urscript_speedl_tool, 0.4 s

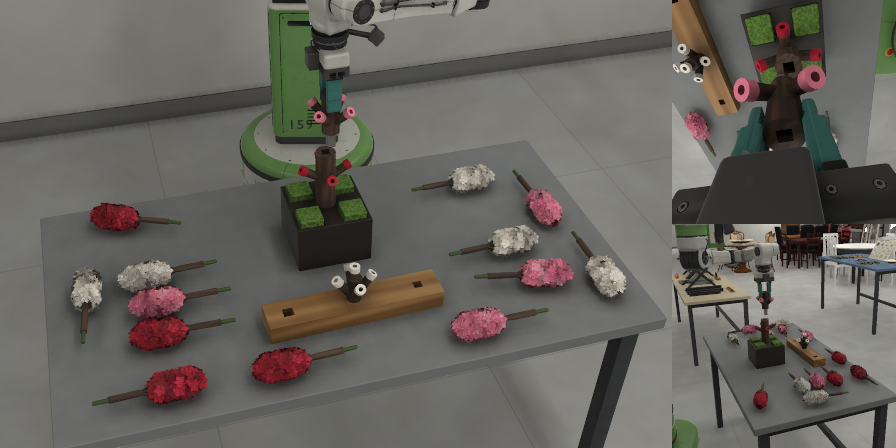R -2 937 1520, 1 100 0, -27 1 96, 35. Base. Camera 2005, 1 63 77, 100 -1 0

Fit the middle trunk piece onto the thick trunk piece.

speedl(in_tool([0.011, 0.017, 0.017, 0.00, 0.00, 0.00]), a=5)
rq_move(182)
set_base([0.000, 0.000, 0.000])
